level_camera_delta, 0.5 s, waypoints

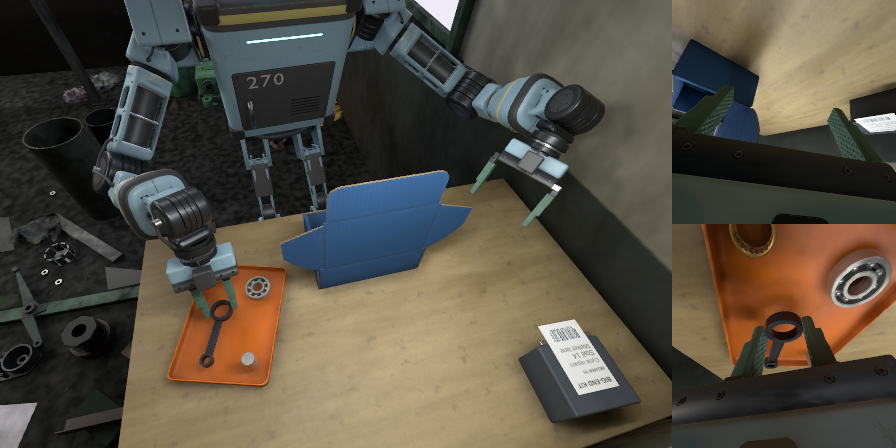R -210 596 262, 15 92 -37, 93 0 37, 41. L 360 485 446, -43 81 -40, 68 0 -73, 110. Base. Camera 1483, 2 78 62, 100 -3 0

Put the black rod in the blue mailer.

R552438619498432498489 L500500500 B500500500
